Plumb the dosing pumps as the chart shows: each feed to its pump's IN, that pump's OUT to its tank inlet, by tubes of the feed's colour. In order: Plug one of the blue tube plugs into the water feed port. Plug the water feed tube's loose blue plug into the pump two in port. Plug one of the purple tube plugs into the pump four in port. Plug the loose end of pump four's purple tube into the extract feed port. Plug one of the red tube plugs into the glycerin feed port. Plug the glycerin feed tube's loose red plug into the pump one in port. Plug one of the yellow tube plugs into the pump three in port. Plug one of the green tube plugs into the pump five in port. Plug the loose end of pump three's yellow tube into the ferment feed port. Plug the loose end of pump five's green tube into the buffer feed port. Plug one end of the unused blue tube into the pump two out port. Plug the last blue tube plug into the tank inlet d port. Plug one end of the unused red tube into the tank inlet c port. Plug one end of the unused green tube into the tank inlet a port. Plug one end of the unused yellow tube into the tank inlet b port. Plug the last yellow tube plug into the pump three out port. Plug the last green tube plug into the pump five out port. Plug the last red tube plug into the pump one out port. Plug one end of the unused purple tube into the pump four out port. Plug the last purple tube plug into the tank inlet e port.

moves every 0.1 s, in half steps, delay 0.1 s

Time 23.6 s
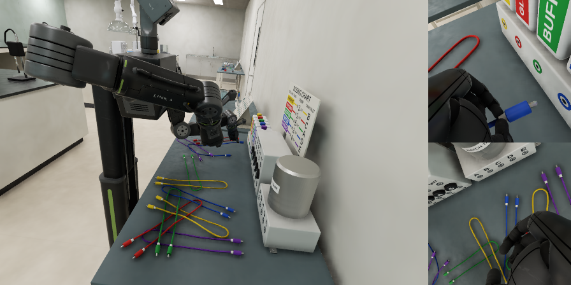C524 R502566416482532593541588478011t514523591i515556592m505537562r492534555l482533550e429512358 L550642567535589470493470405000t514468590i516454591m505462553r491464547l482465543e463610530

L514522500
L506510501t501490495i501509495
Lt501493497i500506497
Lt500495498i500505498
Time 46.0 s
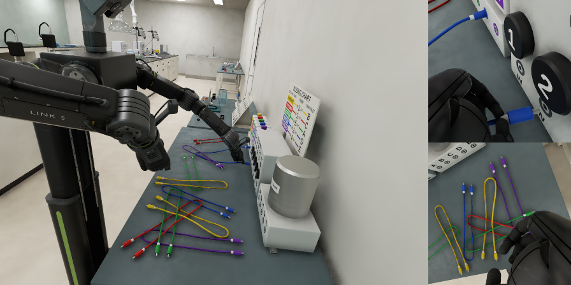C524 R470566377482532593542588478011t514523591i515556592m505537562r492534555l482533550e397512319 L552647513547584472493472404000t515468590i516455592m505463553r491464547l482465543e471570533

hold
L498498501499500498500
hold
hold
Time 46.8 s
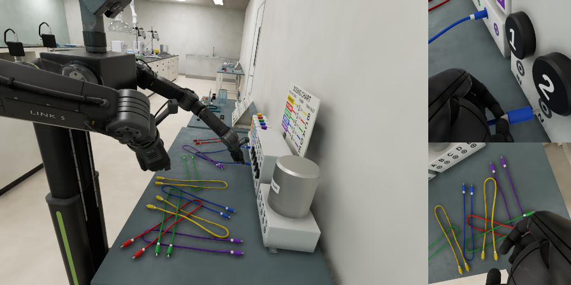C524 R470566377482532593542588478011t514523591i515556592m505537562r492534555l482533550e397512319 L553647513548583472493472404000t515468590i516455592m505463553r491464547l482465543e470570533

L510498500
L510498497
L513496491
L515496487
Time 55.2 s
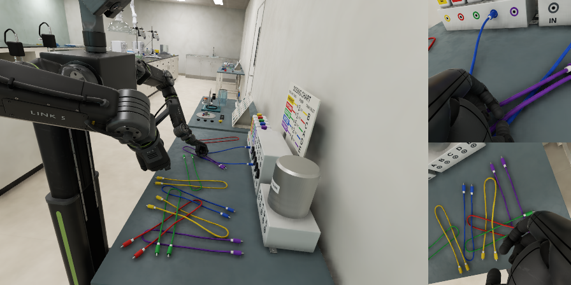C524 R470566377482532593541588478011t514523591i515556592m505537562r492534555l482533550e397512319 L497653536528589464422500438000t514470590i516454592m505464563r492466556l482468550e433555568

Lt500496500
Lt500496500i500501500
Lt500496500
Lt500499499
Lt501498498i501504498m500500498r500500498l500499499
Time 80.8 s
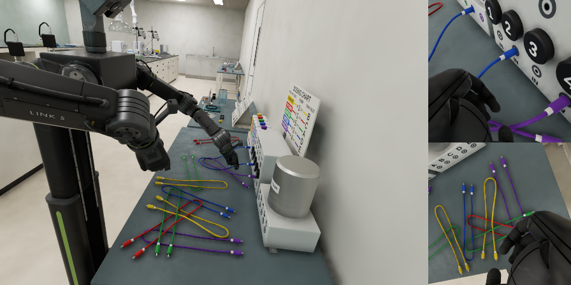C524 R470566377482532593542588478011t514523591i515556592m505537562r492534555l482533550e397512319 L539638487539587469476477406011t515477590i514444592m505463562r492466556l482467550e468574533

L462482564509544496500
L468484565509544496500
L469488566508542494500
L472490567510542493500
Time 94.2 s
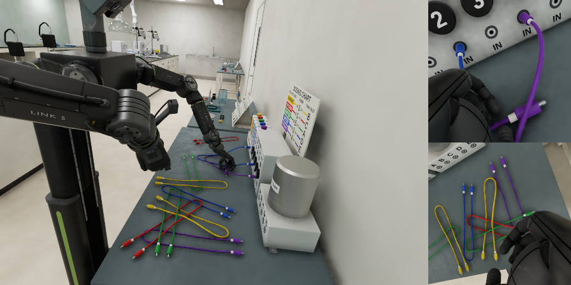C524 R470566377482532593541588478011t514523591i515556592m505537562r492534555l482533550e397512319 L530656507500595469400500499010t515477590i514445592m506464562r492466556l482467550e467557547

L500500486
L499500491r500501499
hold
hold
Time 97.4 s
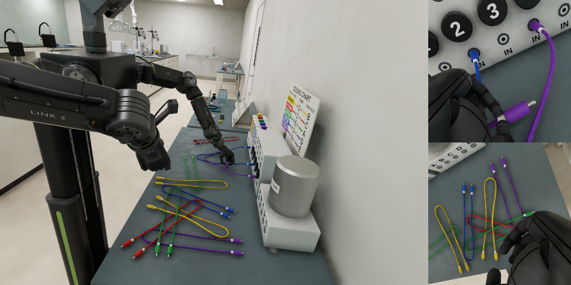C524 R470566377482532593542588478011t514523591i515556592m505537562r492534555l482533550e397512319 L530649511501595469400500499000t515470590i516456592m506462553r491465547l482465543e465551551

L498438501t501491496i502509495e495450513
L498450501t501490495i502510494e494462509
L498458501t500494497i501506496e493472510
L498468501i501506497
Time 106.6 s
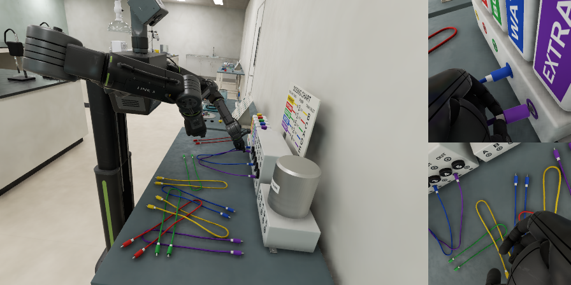C524 R489566432482532593542588478011t514523591i515556592m505537562r492534555l482533550e416513374 L559648551545586478493479402000t513468589i516456592m506462553r491464547l482465543e496564583

hold
L505496494
hold
L505496497
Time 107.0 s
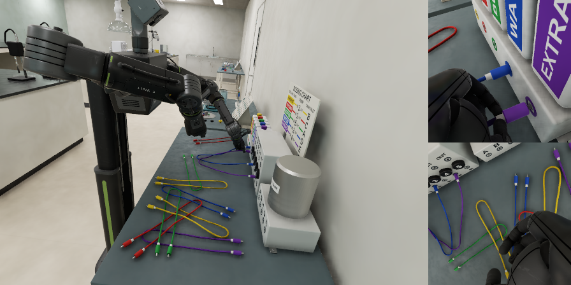C524 R489566432482532593542588478011t514523591i515556592m505537562r492534555l482533550e416513374 L559648550545586478493479402000t513468589i516456592m506462553r491464547l482465543e496565583

hold
hold
L506498498
L509498499
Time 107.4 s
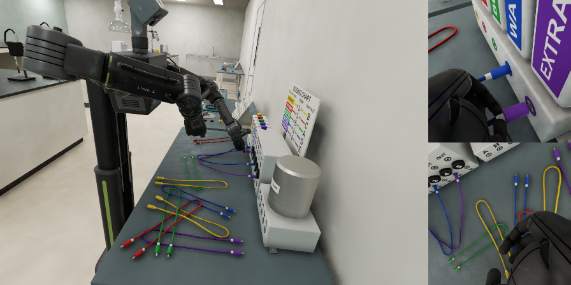C524 R489566432482532593542588478011t514523591i515556592m505537562r492534555l482533550e416513374 L559648550545586478493479402000t513468589i516456592m506462553r491464547l482465543e496565583

L514498500
L519496499
L523496498
L525496497i503513492
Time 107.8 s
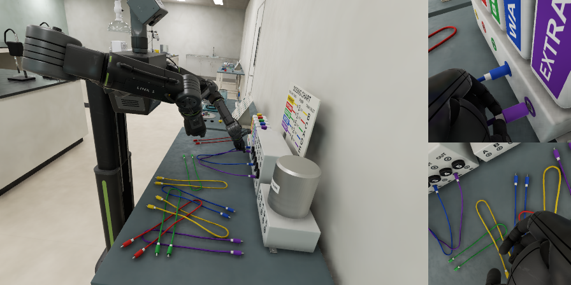C524 R489565432482532593542588478011t514523591i515556592m505537562r492534555l482533550e417513374 L559648550545586478493479402000t513467588i516456592m506462553r491464547l482465543e496565582

L527498496
hold
hold
hold
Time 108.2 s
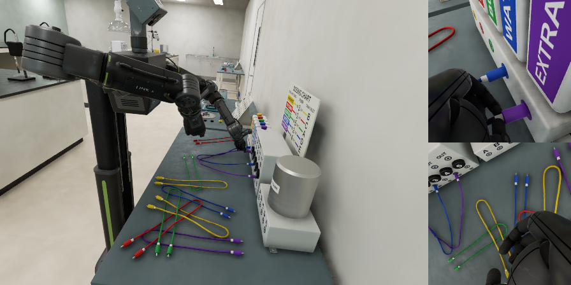C524 R488565432482532593542588478011t514523591i515556592m505537562r492534555l482533550e417513374 L561648550545586478493479402000t512467588i516456592m506462553r491464547l482465543e497565581

hold
L510496497
L503496500
L498498501
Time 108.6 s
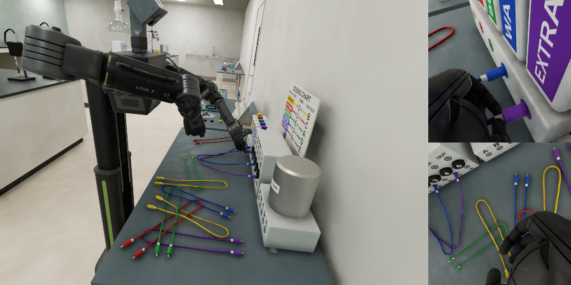C524 R488565432482532593542588478011t514523591i515556592m505537562r492534555l482533550e417513374 L561648550546586478493479402000t513467588i516456592m506462553r491464547l482465543e497565581

L498498501
L497498500t503491496e490514507
Le478534511
Le468550510
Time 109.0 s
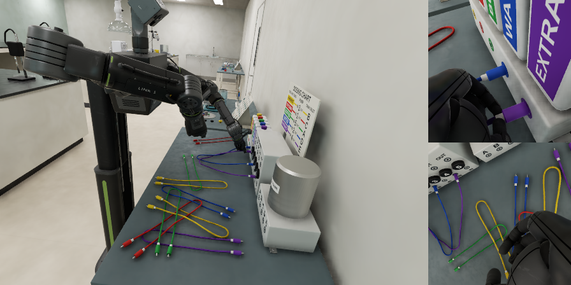C524 R489566432482532593541588478011t514523591i515556592m505537562r492534555l482533550e417513374 L560648550546586478493479402000t513467588i516456592m506462553r491464547l482465543e496566583

Le461558508
Le461560503
Le460560499
Le461558493
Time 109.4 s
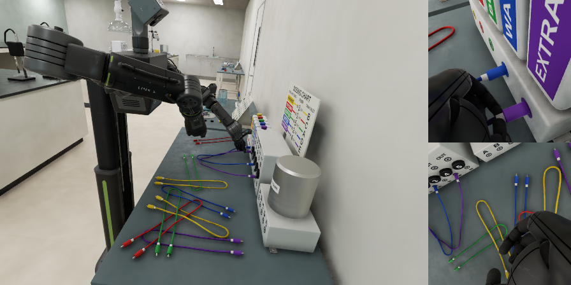C524 R489566432482532593541588478011t514523591i515556592m505537562r492534555l482533550e416513374 L560648550545587478493479402000t513467588i516456592m506462553r491464547l482465543e490575584

L500498503t503494498i502508494m500500501r500500501l500500501
Lt502503501i500497498m500502503r500501503l501502503
Lt501509502i499489499m500501508r500501505l501502506
Lt501510502i498488499m500500505r500501504l500501503
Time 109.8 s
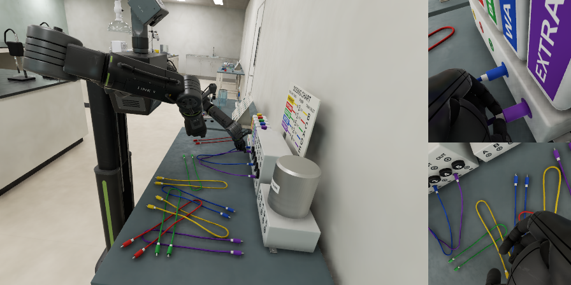C524 R489566432482532593542588478011t514523591i515556592m505537562r492534555l482533550e416513374 L560648550545586478493479402000t513468588i516455592m506464555r492465549l482466545e485582584

Lt501510502i498489500m500500503l500500502
Lt501504500i500496500m499500503r500500502l500500501
Lt500501500
Li500501500r500500502l500500501
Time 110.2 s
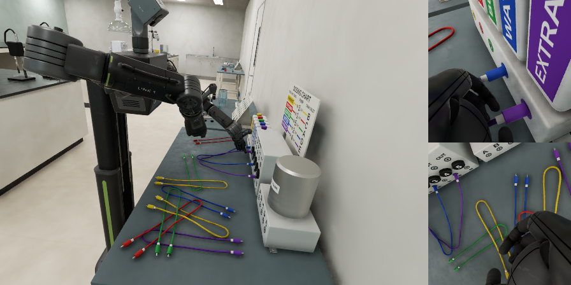C524 R489566432482532593541588478011t514523591i515556592m505537562r492534555l482533550e416513374 L561648550545586478493479402012t515478590i514443591m505464561r492465552l482467548e485582584

L496500501r500500502l500500501
L494498502m500499501l500500501
L476490505
L459478507500502500500m501499501r500501501e499470540
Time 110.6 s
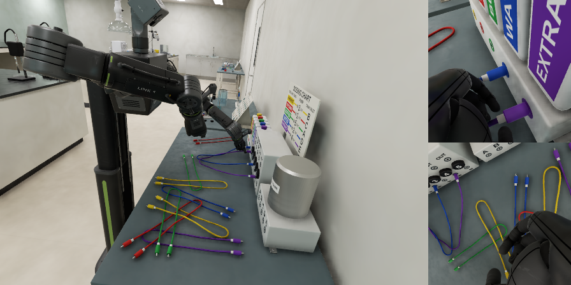C524 R489566432482532593541588478011t514523591i515556592m505537562r492534555l482533550e416513374 L560648550545586478493479402011t514477590i514444591m505464562r492465555l482467549e485582584

L442470515500514500500l501500501e494454563
L435466522502526499500e480450576
L437470525503538500500e467458578
L445476527503544500500e461462572
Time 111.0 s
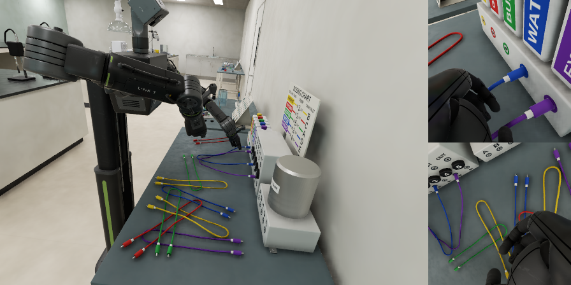C524 R489566432482532593541588478011t514523591i515556592m505537562r492534555l482533550e416513374 L551643552544586475483480403011t514477590i514444591m506463563r492466555l482467550e483576593

L453480526503546500500
L457482526503546500500m499501500
L461484525504546499500
L463484524503546498500
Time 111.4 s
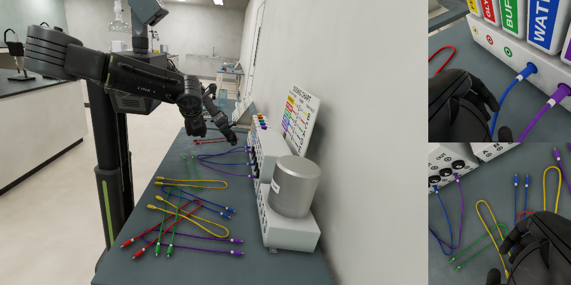C524 R489566432482532593541588478011t514523591i515556592m505537562r492534555l482533550e416513374 L543640556536587466458482411011t514477590i514444591m505463563r492466556l482467550e476570605

L464486526503546498500
L467488526502546499500
L470490526502546499500
L470490526502546499500
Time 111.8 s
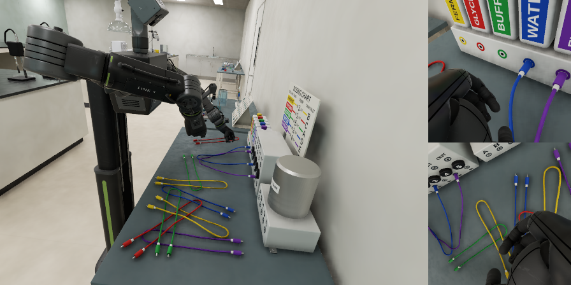C524 R489566432482532593542588478011t514523591i515556592m505537562r492534555l482533550e416513374 L537637560526587459435484425011t514477590i514444591m505464563r492466556l482467550e469564613

L471492525503546498500
L471492525502546496500
L474492526502546496500
L474492526500546497500
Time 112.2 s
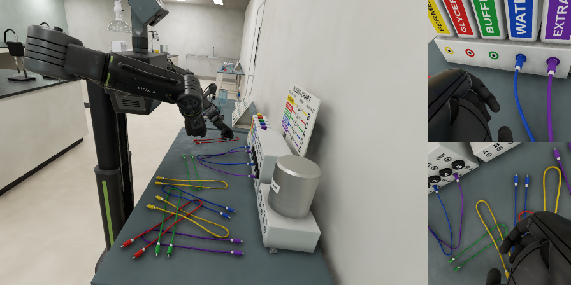C524 R489566432482532593541588478011t514523591i515556592m505537562r492534555l482533550e416513374 L532636564516588455417487445011t514477590i514444591m505464563r492466556l482467550e462558619

L474492526500546497500
L474494526500546497500
L474496526500546497500
L474496526500546497500
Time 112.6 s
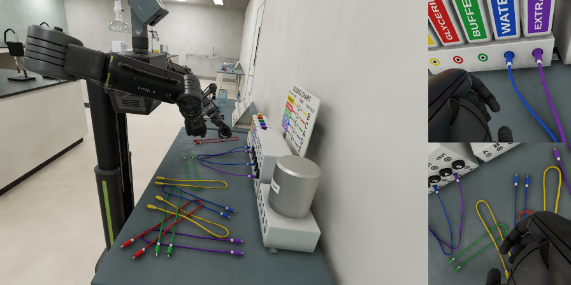C524 R489566432482532593541588478011t514523591i515556592m505537562r492534555l482533550e416513374 L527635569504588453405488470011t514477590i514444591m505464563r492466556l482467550e456553623

L476496525500548497500
L475496520499546496500e508462504
L477498509498542497500e528454497
L484496512499530496500e541444493
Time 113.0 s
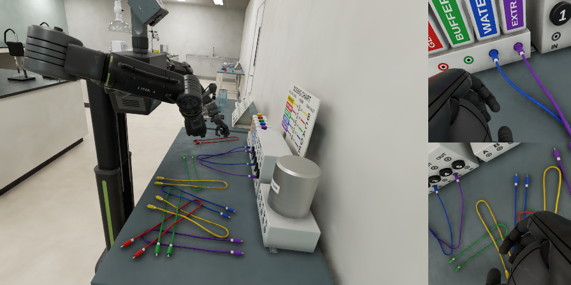C524 R489566432482532593541588478011t514523591i515556592m505537562r492534555l482533550e416513374 L522635572492588453401490497011t514477590i514444591m505464563r492466556l482467550e455547624

Re502500499 L490500514503522498500e521474495
L491500519503518498500e482510503
L483498522502524499500e455534510
L477494526499536498500
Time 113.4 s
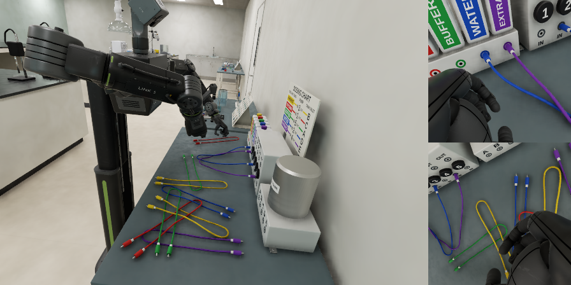C524 R489566432482532593541588478011t514523591i515556592m505537562r492534555l482533550e416513374 L521635574487589455401491511011t514477590i514444591m505464563r492466556l482467550e458543624

L474494529499542496500
L474496526498546494500
L476498522497548495500
L473498521497548495500
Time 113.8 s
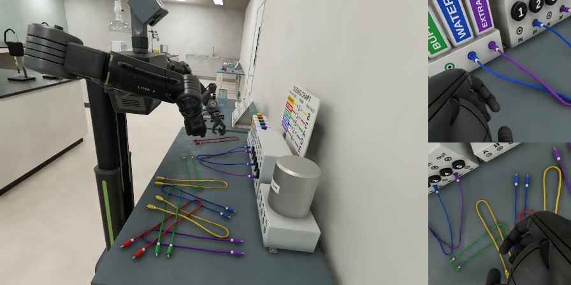C524 R489566432482532593542588478011t514523591i515556592m505537562r492534555l482533550e417513374 L516635579478589459406493534011t514477590i514444591m505464563r492466556l482467550e452547625

L473500521497548495500
L470502524498546497500
L470506524498546497500
L470508524498546497500
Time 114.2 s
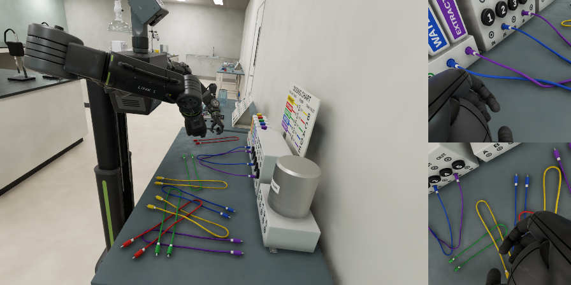C524 R489566432482532593541588478011t514523591i515556592m505537562r492534555l482533550e417513374 L512635583470589465419496559011t514477590i514444591m505464563r492466556l482467550e452548625

L467510523498546497500
L467512523498546497500
L466516522499546498500
L465524520499546498500
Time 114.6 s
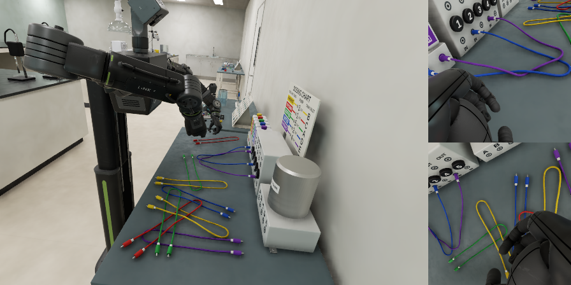C524 R489566432482532593541588478011t514523591i515556592m505537562r492534555l482533550e417513374 L506637588463589473438499579011t514477590i514444591m505464563r492466556l482467550e454550624

L463530517499540498500
L462538512499532498500
L467540506500520500500
L474536501500510500500
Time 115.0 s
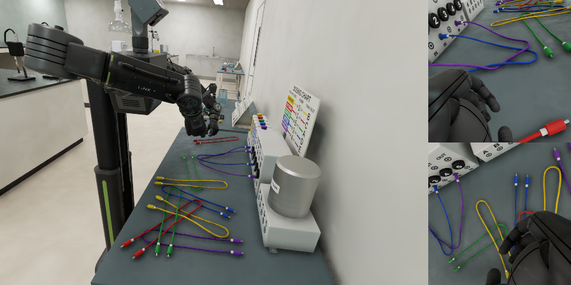C524 R489566432482532593541588478011t514523591i515556592m505537562r492534555l482533550e417513374 L500643591459589481457500590011t514477590i514444591m505464563r492466556l482467550e457554622

L482526498
L489514498
hold
hold
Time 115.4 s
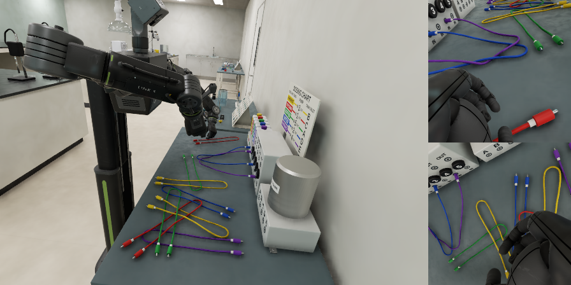C524 R489566432482532593542588478011t514523591i515556592m505537562r492534555l482533550e417513374 L498647591458589482460500592011t514477590i514444591m505464563r492466556l482467550e457556621

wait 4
L499498498
hold
hold
hold
L488506494
L479514491
L470522485
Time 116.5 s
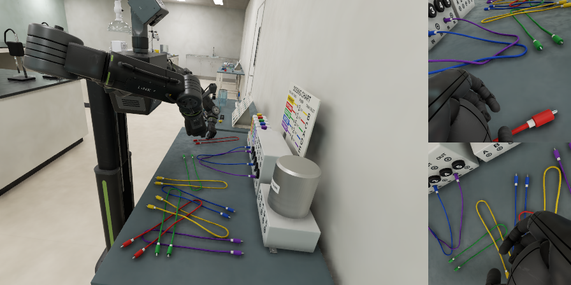C524 R489566432482532593541588478011t514523591i515556592m505537562r492534555l482533550e417513374 L497648590458589482460500592011t514477590i514444591m505464563r492466556l482467550e457556621

L467526484e500504500
L467528484
L474528487
L483526493
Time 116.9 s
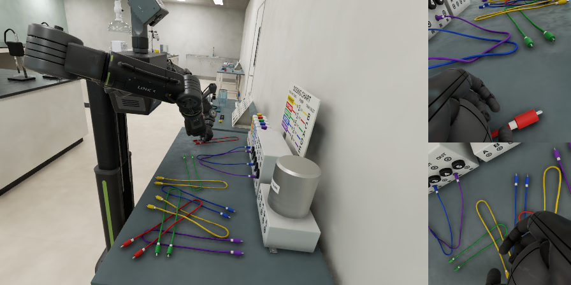C524 R489566432482532593541588478011t514523591i515556592m505537562r492534555l482533550e416513374 L492652587458589482460500592011t514477590i514444591m505464563r492466556l482467550e457557621

L490524497t500497500i500503500
L496520498t500498499i500502499m500500499
L499514498t501494498i501505498m500500498r500500498l500500498
Lt500501500i500501500m500499500r499500500l500501500
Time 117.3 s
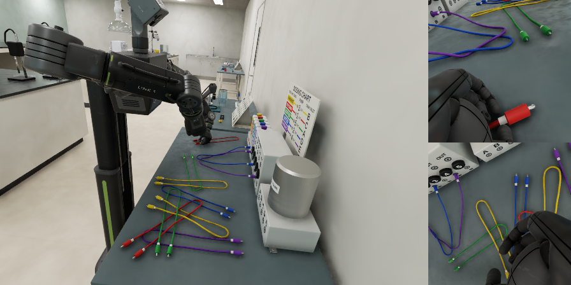C524 R489566432482532593541588478011t514523591i515556592m505537562r492534555l482533550e416513374 L490656587458589482460500592008t514475590i515446591m505464562r492466555l482467550e457559620

Lt501497499i501504499m500499499r500500499l500500499
L497500500t500501501i500499501m500500501r500500501l500500501
Lt500499500i500502500
L497500500t500496499i500505499m500500499r500500499l500500499
Lt500497501i500504501m500500501r500500501l500500501
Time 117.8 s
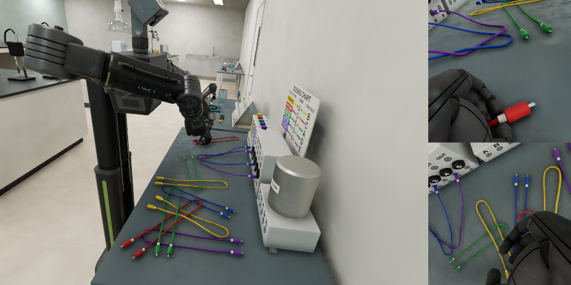C524 R489566432482532593541588478011t514523591i515556592m505537562r492534555l482533550e416513374 L490657587458589482460500592005t515473590i515448591m505464562r492466555l482467550e458560620

Lt500497501i501504501
Lt499498501i500504501r500500501l500500501
Lt500497500i501505500
Lt500497500i501505500
